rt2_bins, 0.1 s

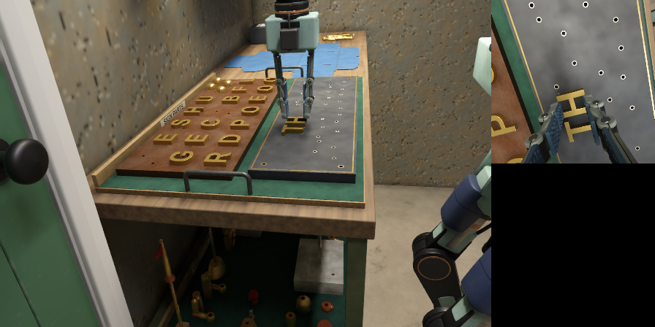R 446 -9 919, 0 0 -100, -100 0 0, 32. Base. Camera 327 777 1202, 26 -85 -46, -96 -24 -9

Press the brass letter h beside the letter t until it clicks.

0 128 128 128 128 128 128 199 128 128 128
